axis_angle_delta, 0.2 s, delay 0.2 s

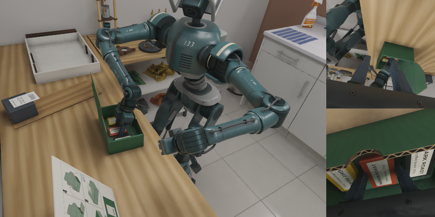R 459 5 839, 33 -9 -94, 29 96 1, 54. L 442 322 1012, -17 -62 -77, 96 -28 1, 40. Base. Camera 827 694 1614, -53 -57 -64, -77 63 7

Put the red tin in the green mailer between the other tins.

right position: 0.0 0.0 -0.1; rotation: -0.24 0.55 -0.80 0.3; gripper: 6.5
left position: 0.0 0.0 0.0
base: 0.0 0.0 0.0
